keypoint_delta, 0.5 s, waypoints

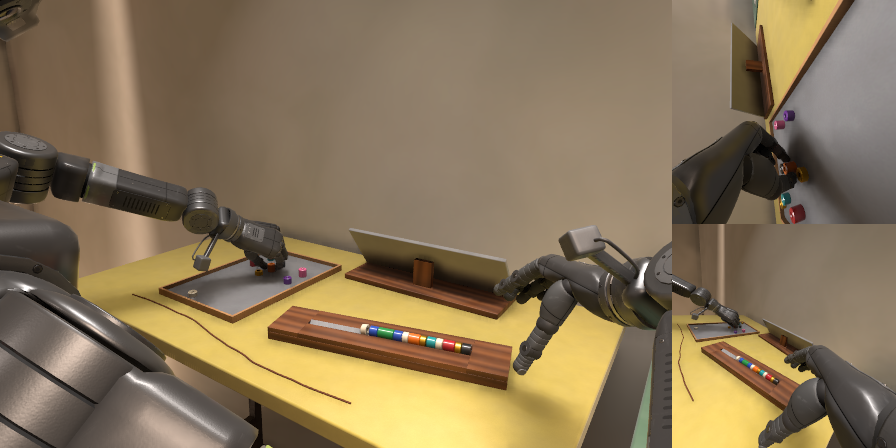R 211 272 535, -46 81 36, 12 -35 93, 96, tips 15 -12 123, 21 106 124, 4 106 125, -13 107 122, -28 104 102. L -144 385 1039, 9 73 68, -99 0 13, 7, tips 15 -30 125, 16 -59 126, 6 -44 74, -10 -41 66, -22 -39 59. Base. Camera 407, 0 27 96, 100 0 0

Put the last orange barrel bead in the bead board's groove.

R500500500 L504463497505506493492505496t501497499i500503498m500500497r500500498l501500499 B500500500
